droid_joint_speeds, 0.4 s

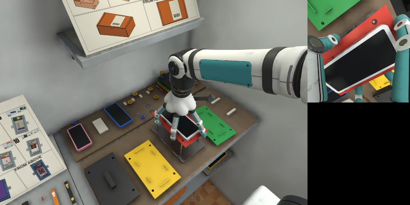R joints 2 -1 116 -1 66 -91, 476 -13 123, 0 -1 -100, 0 100 -1, 119, tips 0 -68 147, 97 -32 141, 40 54 147, -40 55 147, -99 -32 140. Torso joints 534. Base. Camera 186 309 648, 57 -42 -70, -60 -80 -1

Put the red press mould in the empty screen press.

[0.00, 0.04, 0.09, 0.00, -0.13, 0.00, 0.34, 0.000, 0.000, 0.000, 0.000, 0.000, 0.000, 0.003, -0.003, 0.000, 0.000, 0.000, 0.000, 0.000, 0.000, 0.000, 0.000, 0.000, 0.000, 0.000]
